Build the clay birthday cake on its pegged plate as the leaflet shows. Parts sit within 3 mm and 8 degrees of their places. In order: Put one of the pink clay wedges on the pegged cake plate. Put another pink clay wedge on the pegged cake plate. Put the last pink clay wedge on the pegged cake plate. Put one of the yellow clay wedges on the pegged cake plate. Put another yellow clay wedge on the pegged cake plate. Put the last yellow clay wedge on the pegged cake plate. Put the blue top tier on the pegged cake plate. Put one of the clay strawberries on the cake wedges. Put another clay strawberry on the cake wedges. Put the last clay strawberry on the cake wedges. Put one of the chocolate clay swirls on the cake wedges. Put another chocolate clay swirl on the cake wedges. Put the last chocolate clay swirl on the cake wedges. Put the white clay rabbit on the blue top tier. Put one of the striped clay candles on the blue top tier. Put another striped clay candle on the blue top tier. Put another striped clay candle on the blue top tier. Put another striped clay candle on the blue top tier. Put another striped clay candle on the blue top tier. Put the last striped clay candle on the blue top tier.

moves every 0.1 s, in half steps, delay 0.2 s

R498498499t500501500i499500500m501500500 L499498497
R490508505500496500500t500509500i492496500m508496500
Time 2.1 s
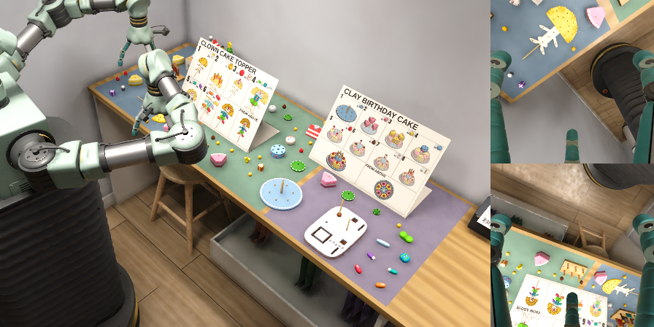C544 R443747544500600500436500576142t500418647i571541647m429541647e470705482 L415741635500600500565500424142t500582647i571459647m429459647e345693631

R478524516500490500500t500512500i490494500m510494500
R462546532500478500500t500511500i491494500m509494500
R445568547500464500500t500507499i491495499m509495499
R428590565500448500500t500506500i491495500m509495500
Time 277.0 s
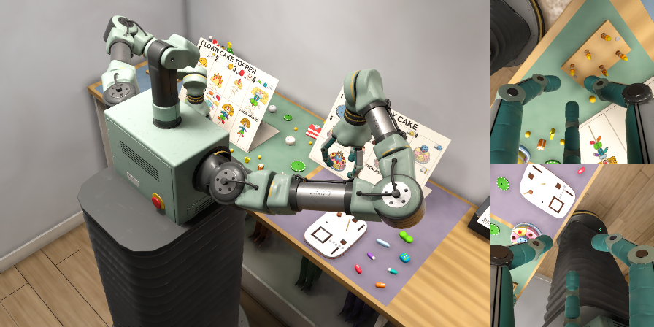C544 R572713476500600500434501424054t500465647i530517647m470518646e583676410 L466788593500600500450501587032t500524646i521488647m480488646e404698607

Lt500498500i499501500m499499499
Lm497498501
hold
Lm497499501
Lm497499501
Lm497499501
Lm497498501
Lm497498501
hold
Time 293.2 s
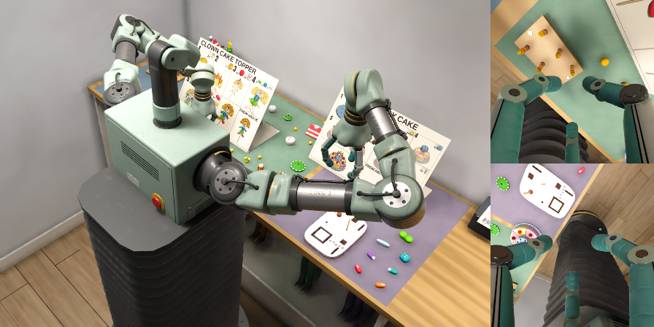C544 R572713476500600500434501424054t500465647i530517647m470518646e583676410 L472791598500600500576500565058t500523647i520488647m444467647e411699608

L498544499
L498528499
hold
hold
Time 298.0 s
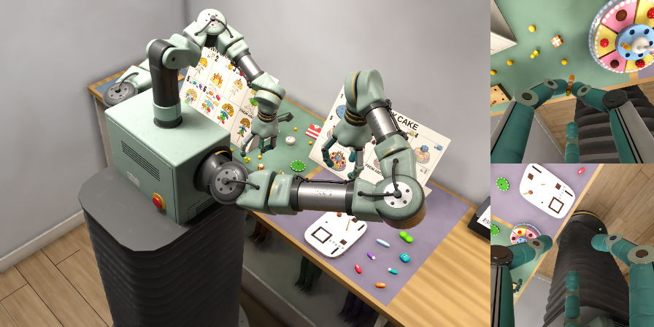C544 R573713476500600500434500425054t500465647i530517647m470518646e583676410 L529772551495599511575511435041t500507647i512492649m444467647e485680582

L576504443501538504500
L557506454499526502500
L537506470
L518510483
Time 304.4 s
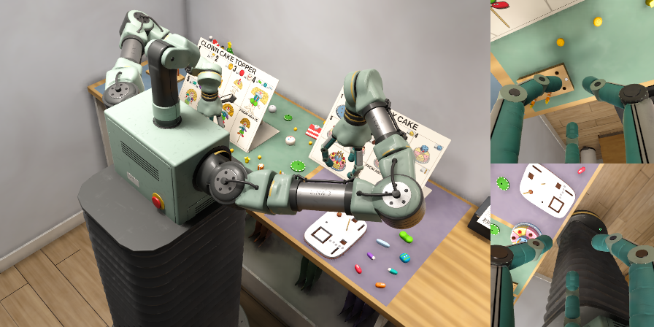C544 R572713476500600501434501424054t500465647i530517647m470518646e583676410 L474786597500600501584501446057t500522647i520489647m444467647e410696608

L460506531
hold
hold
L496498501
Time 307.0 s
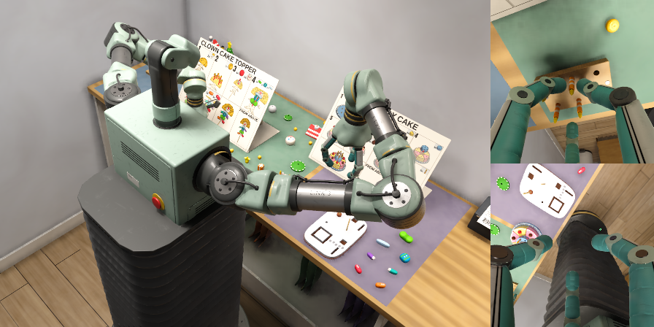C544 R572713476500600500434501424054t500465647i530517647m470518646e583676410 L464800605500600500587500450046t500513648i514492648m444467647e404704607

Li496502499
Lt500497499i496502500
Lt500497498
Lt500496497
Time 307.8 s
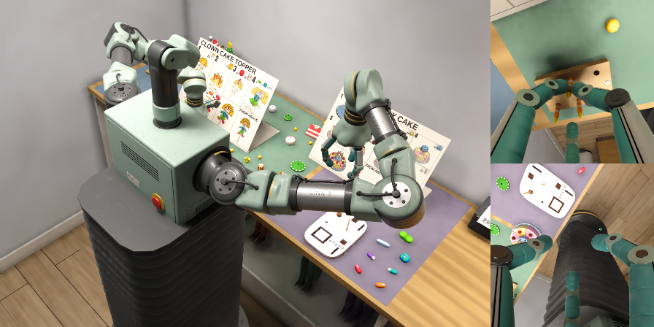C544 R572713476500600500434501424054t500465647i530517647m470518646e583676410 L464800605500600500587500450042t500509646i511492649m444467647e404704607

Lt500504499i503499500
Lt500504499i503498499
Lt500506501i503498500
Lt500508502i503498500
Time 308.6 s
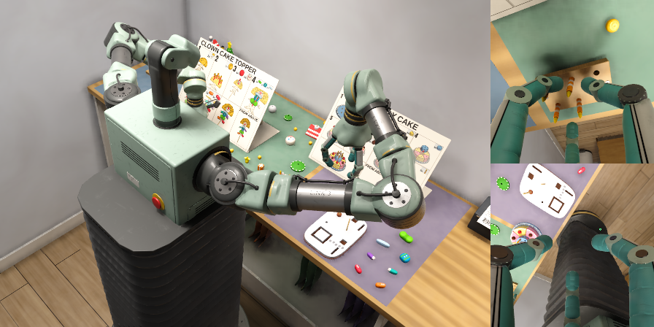C544 R572713476500600500434501424054t500465647i530517647m470518646e583676410 L464800605500600500587500450056t500522647i518489648m444467647e404704607

Li501500499
Li500500499
hold
hold
L494498498
L492498499
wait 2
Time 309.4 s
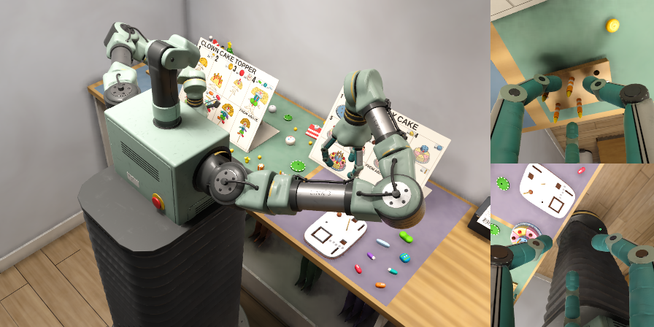C544 R572713476500600500434501424054t500465647i530517647m470518646e583676410 L464800605500600500587500450058t500523647i520489647m444467647e404704607

hold
hold
Lt500496501i497502501
hold
Lt500496501
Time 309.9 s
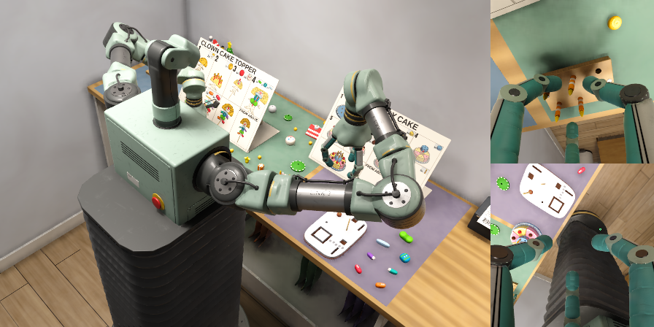C544 R572713476500600500434501424054t500465647i530517647m470518646e583676410 L463800605500600500586500450057t500522647i519489647m444467647e404704607

Lt500496501i497502500
Lt500496500i497502500
Lt500495500i497502500
Lt500494499i497502500
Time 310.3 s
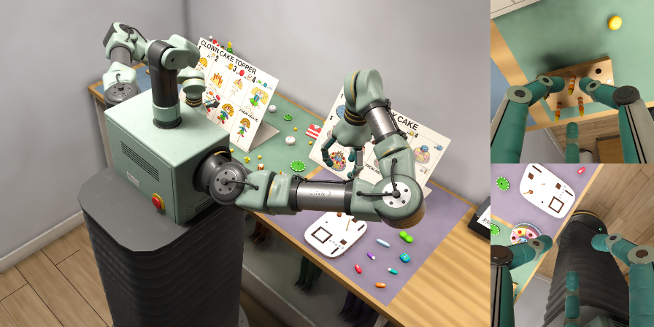C544 R572713476500600500434501424054t500465647i530517647m470518646e583676410 L463800605500600500587500450050t500516648i516491648m444467647e404704607

Lt500493498i497502500
Li497502500
Li496502500
Lt500495499i496502499
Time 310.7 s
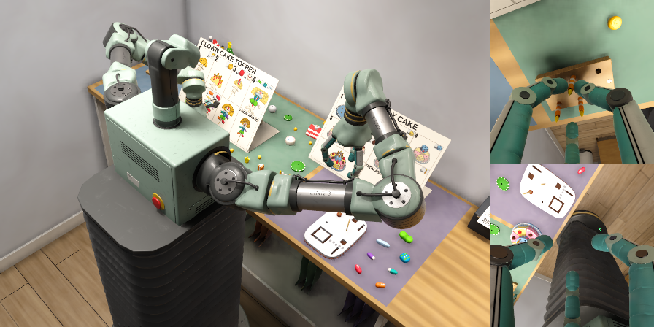C544 R572713476500600500434501424054t500465647i530517647m470518646e583676410 L463800605500600500587500450044t500510647i513493648m444467647e404704607

Lt500494498i495502499
Lt500493498i494503498
hold
L496494499t500494497i494505496
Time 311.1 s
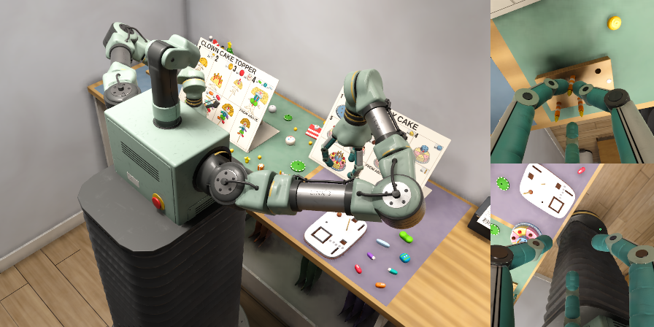C544 R572713476500600500434501424054t500465647i530517647m470518646e583676410 L464800605500600500586500450042t500508647i511493649m444467647e404704607

L496480501i494506497
L496460501
L498428499
L504402495501506498500
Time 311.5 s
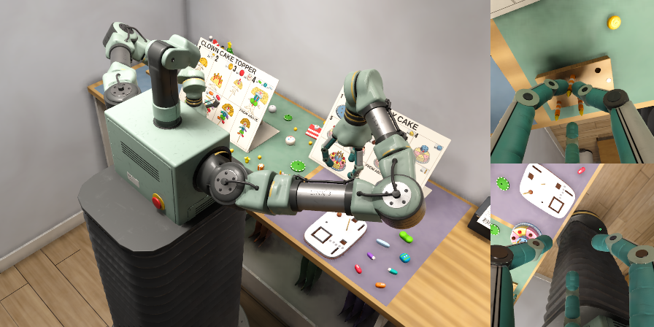C544 R573713476500600500434500424054t500465647i530517647m470518646e583676410 L463799605500600500587500450041t500507647i511492649m444467647e403704607

L520378477501528498500
L541366452501554498500
L570380422501580496500
L593406398501598496500
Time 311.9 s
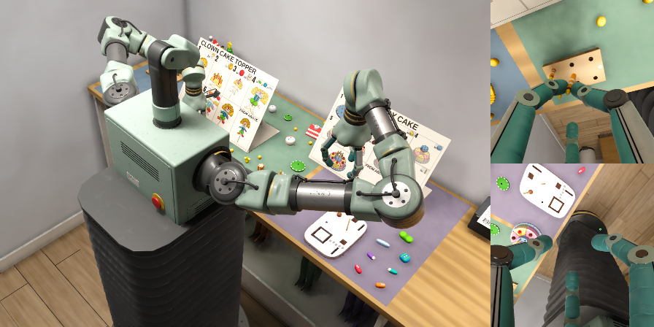C544 R572713476500600500434501424054t500465647i530517647m470518646e583676410 L465783603501600500581499442041t500506646i511492649m444467647e400696606

L606442383504608495500
L612466379504612495500
L611484381504614495500
L610492385504614495500e661472492
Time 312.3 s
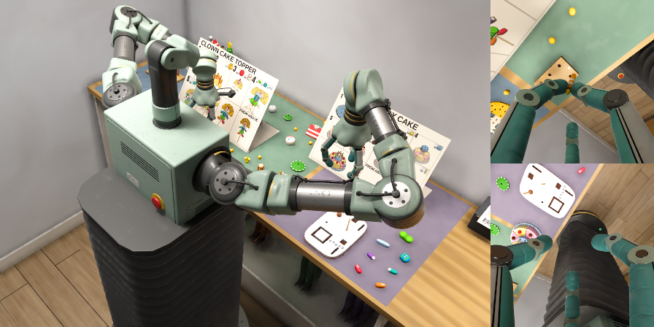C544 R573713476500600500434501424054t500465647i530517647m470518646e583676410 L480772588503600501542499409041t500506646i511492649m444467647e415688608

L608494388506616494500
L610494391506616494500
L611492393507614492500
L613492394508614494500
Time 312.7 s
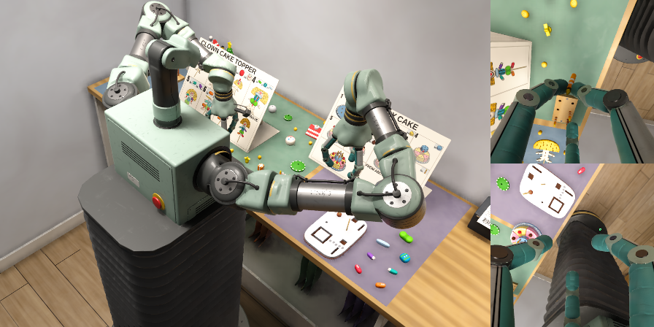C544 R573713476500600500434500424054t500465647i530517647m470518646e583676410 L497771571506600501484502401041t500506646i511492649m444467647e439684606

L617490395509614492500
L622490393511614493500
L625492396511608493500
L624498400511600493500
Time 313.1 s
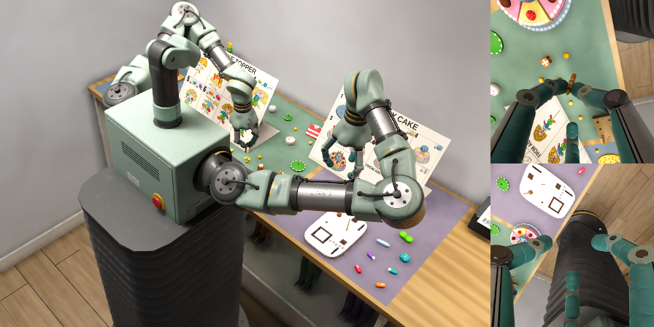C544 R573713476500600500434500424054t500465647i530517647m470518646e583676410 L515770556510600501432507427041t500506646i511492649m444467647e462681598

L612506410510584495500
L599512423508570496500
L579518438506552496500
L562520453503540497500
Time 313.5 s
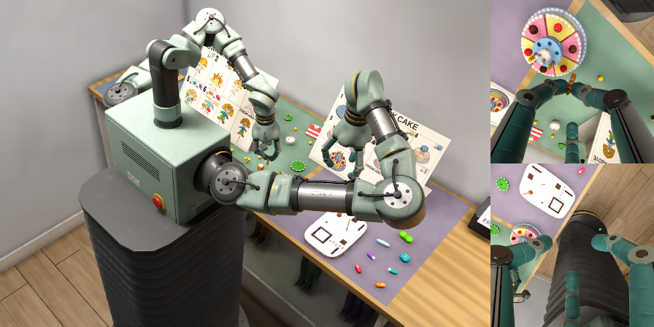C544 R573713476500600500434501425054t500465647i530517647m470518646e583676410 L533770542512599501406512467041t500506646i511492649m444467647e481680586

L537518470503524497500
L520514485
L506520494
L501530498
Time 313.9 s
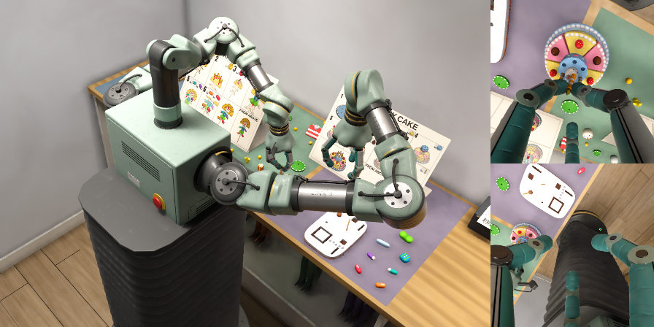C544 R573713476500600500434501424054t500465647i530517647m470518646e583676410 L541773536513599501402513483041t500506646i511492649m444467647e488683580

L498540499
L497542501
L496532501
hold
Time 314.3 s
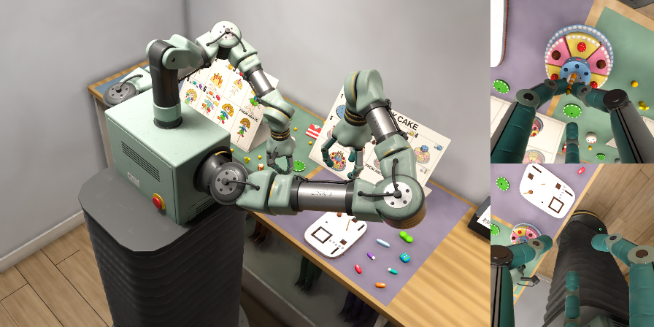C544 R573713476500600500434501424054t500465647i530517647m470518646e583676410 L541779536514599501402514484041t500506646i511492649m444467647e490686579

L496506499
hold
hold
L496502501499500496500
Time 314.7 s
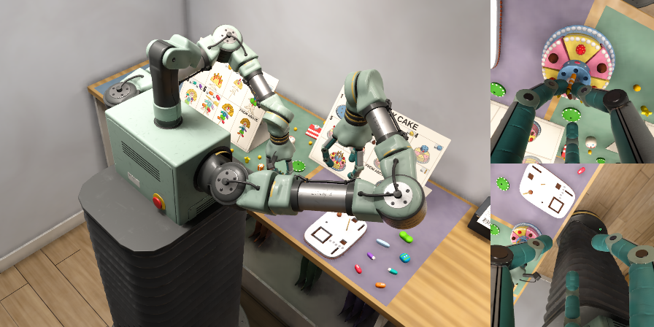C544 R573713476500600500434501424054t500465647i530517647m470518646e583676410 L541781536514599501402514484041t500506646i511492649m444467647e490688579

L494504500501500492500
L492510499501500492500
L494514500
L494518500
L496520499
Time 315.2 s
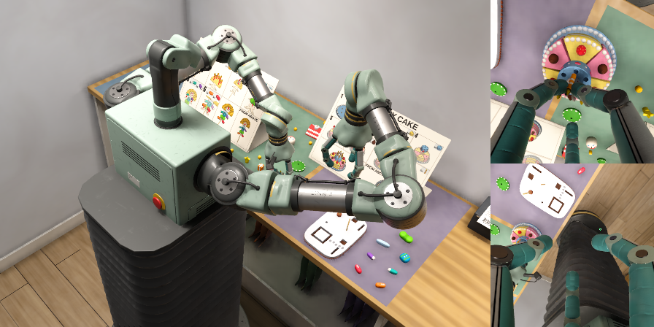C544 R573713476500600501434501424054t500465647i530517647m470518646e583676410 L541782536517599501403517484041t500506646i511492649m444467647e489689580

L498520499
L498520499
hold
hold
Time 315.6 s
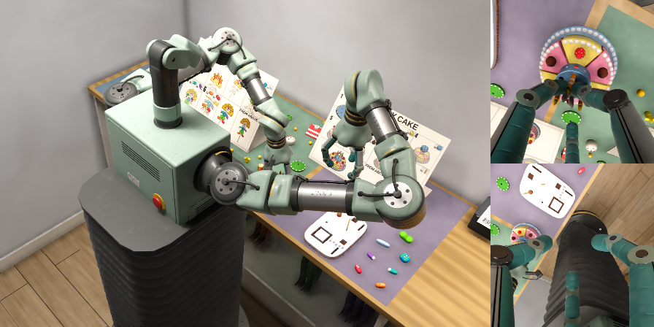C544 R573713476500600500434501424054t500465647i530517647m470518646e583676410 L541785536518598501403518484041t500506646i511492649m444467647e490691580

hold
hold
hold
hold
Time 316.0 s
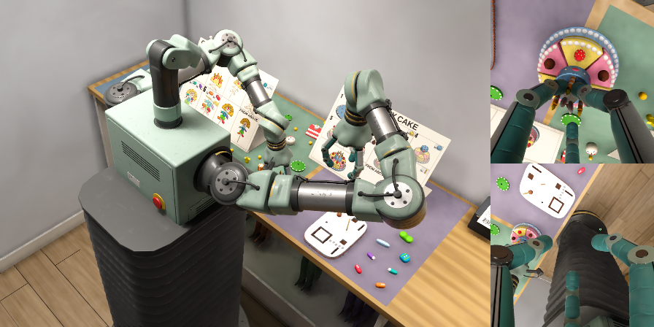C544 R573713476500600500434501424054t500465647i530517647m470518646e583676410 L541787536518598501403518484041t500506646i511492649m444467647e490692580

Lt500504500i503498500
hold
Lt500504499i503498500
Lt500504499i503498500
Lt500504499i503499500
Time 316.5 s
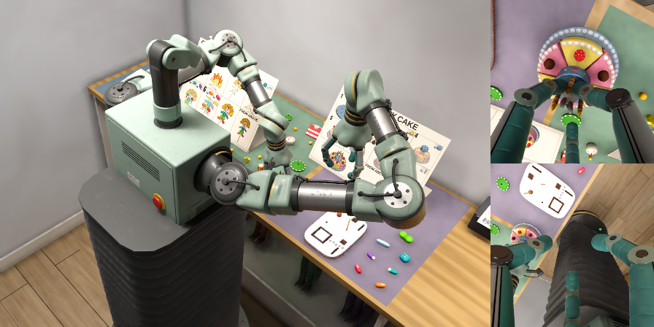C544 R573713476500600500434501424054t500465647i530517647m470518646e583676410 L541787536518598501403518484045t500510646i513491649m444467647e490692580

Lt500505500i504499500
Lt500506501i504499500
Lt500507501
Lt500507501i503499499
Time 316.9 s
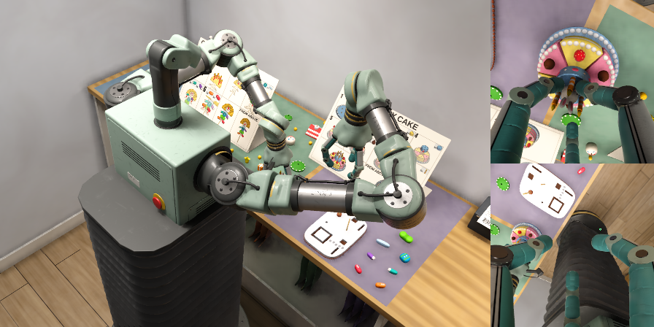C544 R573713476500600500434501424054t500465647i530517647m470518646e583676410 L541787536518598501403518484051t500515645i517490649m444467647e490692580

Lt500504501i503498499
Li503499499
Li501500499
Li499501499
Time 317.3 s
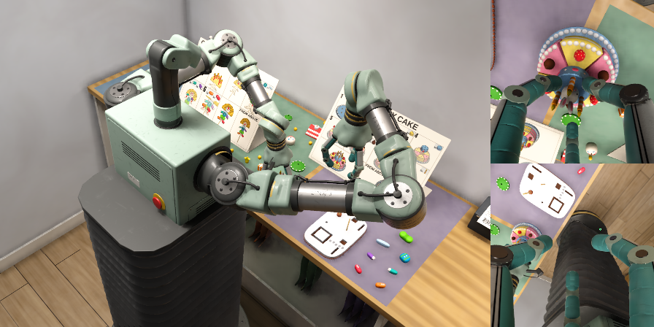C544 R573713476500600500434501424054t500465647i530517647m470518646e583676410 L541787536518598501403518484058t500522647i520488648m444467647e490692580

hold
L498496499
L498482499
L496464501
L490440505498496499500
L476424515498490499500
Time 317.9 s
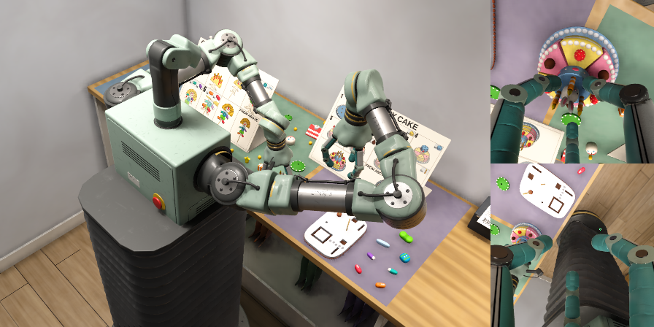C544 R573713476500600500434501424054t500465647i530517647m470518646e583676410 L541786536518598501403518484058t500523647i520489647m444467647e490691580

L447430539496478501500
L411450565494466504500
L382478590492452506500
L364498605491442508500
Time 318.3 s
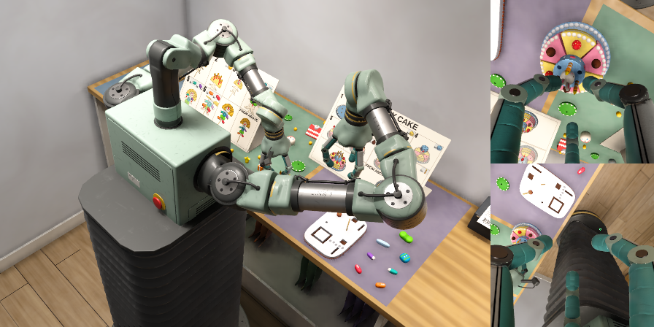C544 R573713476500600501434501424054t500465647i530517647m470518646e583676410 L535776540517598501404517476058t500523647i520489647m444467647e483684585

L357514609489432509500
L354522610489426509500
L352526609490420511500
L352528609490418511500
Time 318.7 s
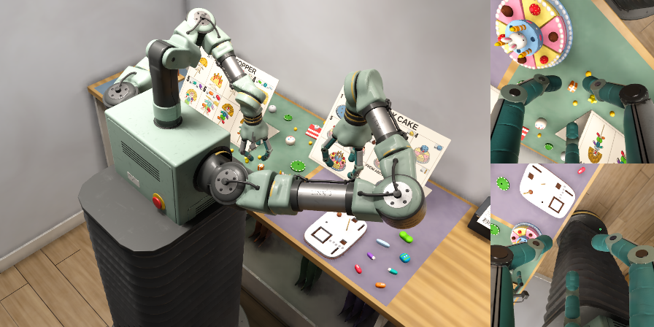C544 R573713476500600500434501424054t500465647i530517647m470518646e583676410 L515777556513599501416512446058t500523647i520489647m444467647e463684598

L352528609492418512500
L352530609492418510500
L354528610494422511500e319546527
L357528607497424509500e319546514
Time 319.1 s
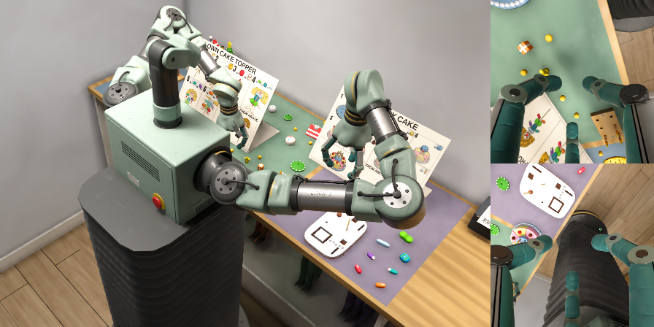C544 R573713476500600501434501424054t500465647i530517647m470518646e583676410 L494781572508600500445504416058t500523647i520489647m444467647e438689607

L364526600497432509500e332554499
L374524593499440508500e346546489
L389522581499452508500e373534483
L405518572500462506500e395528480
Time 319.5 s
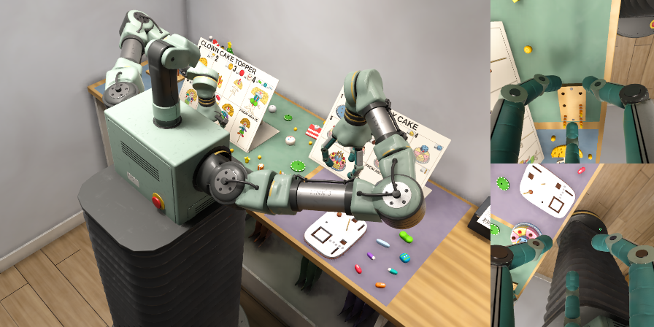C544 R572713476500600500434501424054t500465647i530517647m470518646e583676410 L473785588503600500479500402058t500523647i520489647m444467647e411696608

L422514557501472504500e414526480
L439510545501478504500e436522483
L461506529
hold
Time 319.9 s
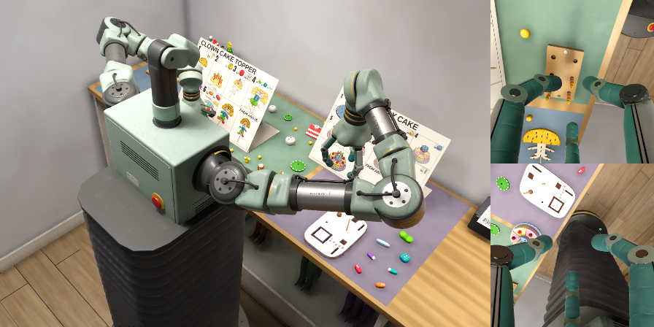C544 R572713476500600500434501424054t500465647i530517647m470518646e583676410 L460788597501600500497500400058t500523647i520489647m444467647e396700605

hold
hold
hold
hold
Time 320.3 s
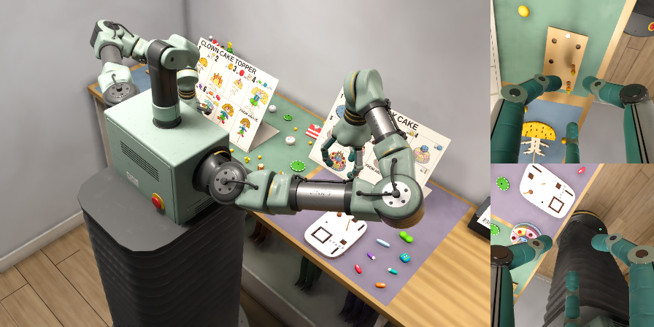C544 R572713476500600500434501424054t500465647i530517647m470518646e583676410 L458789600500600500500500400058t500523647i520489647m444467647e394701604

hold
hold
L499496497
hold
hold
L499498497
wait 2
L497514497
L497532497501500498500
L497550497
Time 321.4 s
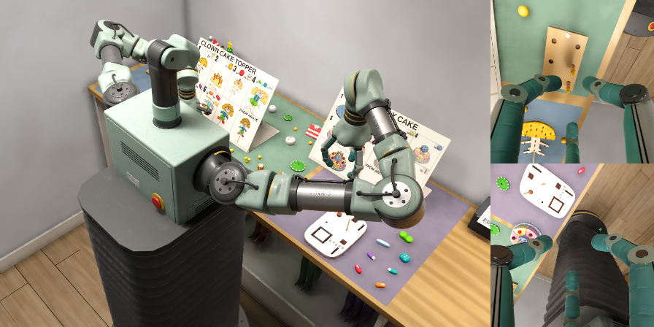C544 R572713476500600500434501424054t500465647i530517647m470518646e583676410 L458789599500600500500500400058t500523647i520489647m444467647e394701604

L497558497
L499552497
L499544497
L499528497
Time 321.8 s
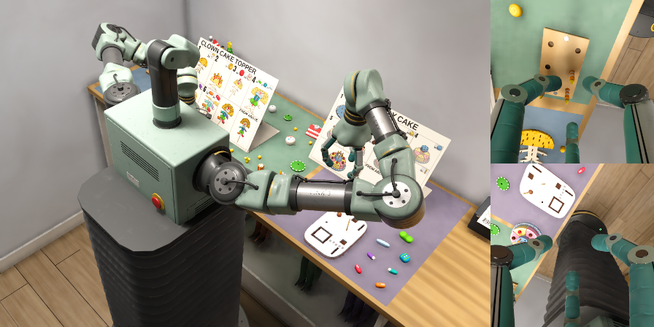C544 R572713476500600500434501424054t500465647i530517647m470518646e583676410 L458797599500600500500500400058t500523647i520489647m444467647e396705605

hold
hold
hold
L498498499
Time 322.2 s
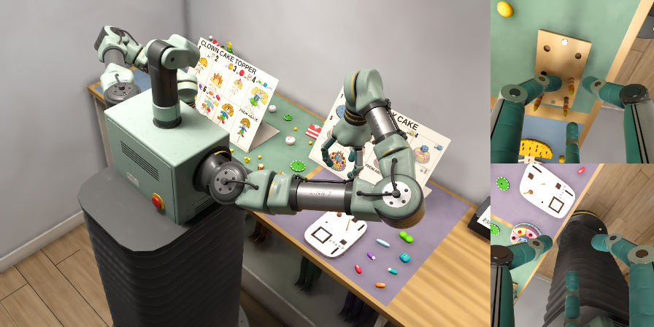C544 R572713476500600500434501424054t500465647i530517647m470518646e583676410 L458801599500600500500500400058t500523647i520489647m444467647e396707605

hold
hold
hold
L498498499
L496498501
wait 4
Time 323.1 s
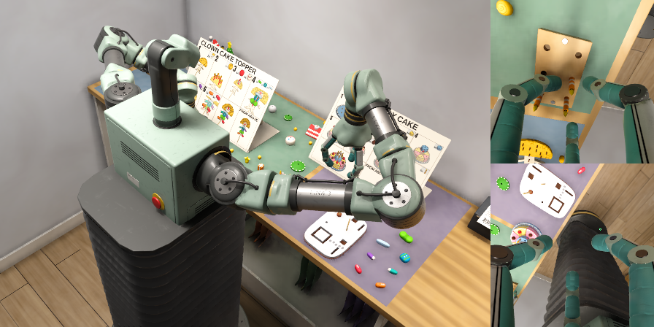C544 R572713476500600500434501424054t500465647i530517647m470518646e583676410 L457801599500600500500500400058t500523647i520489647m444467647e396707605

L500496500t500496501i497502501
hold
Lt500496501i497502501
Lt500496500i497502500
Lt500496500i497502500
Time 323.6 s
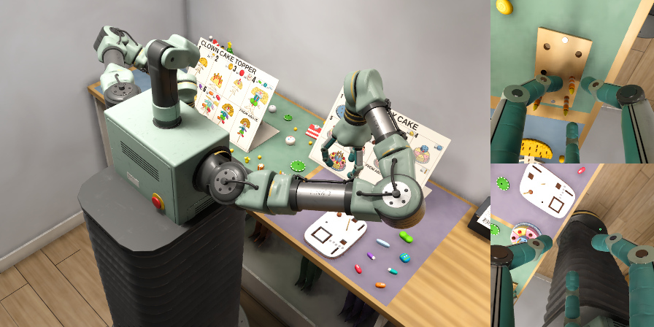C544 R572713476500600500434501424054t500465647i530517647m470518646e583676410 L457801599500600500500500400054t500519648i518490648m444467647e396707605

Lt500495500i497502500
Lt500495499i497502500
Lt500494499i496502500
Lt500495499i495502499
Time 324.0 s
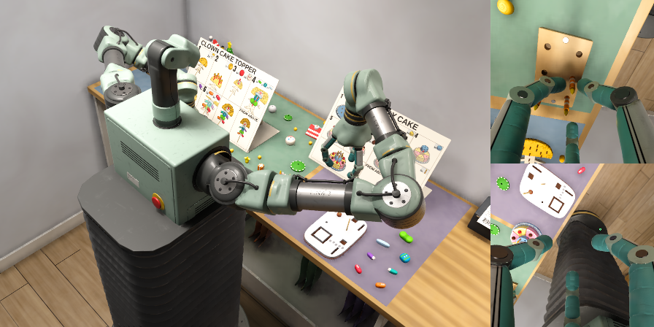C544 R572713476500600500434501424054t500465647i530517647m470518646e583676410 L457801600500600500500500400048t500514648i515492648m444467647e396707605

Li495502498
Lt500497499i494503498
Lt500496498i495504497
Lt500495498i495505498
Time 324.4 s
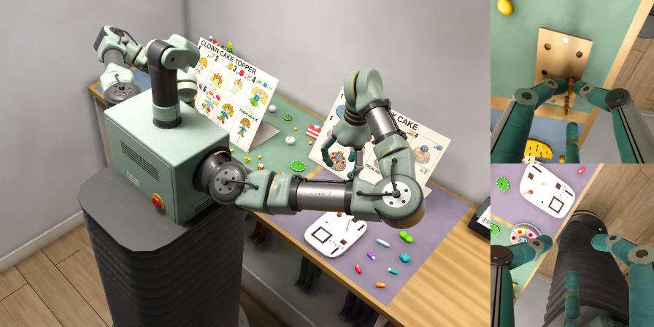C544 R572713476500600500434501424054t500465647i530517647m470518646e583676410 L457801599500600500500500400042t500509647i511493648m444467647e396707605

Lt500494498i495506497
L498496499i496507497
L499480497i496508496
L499460497
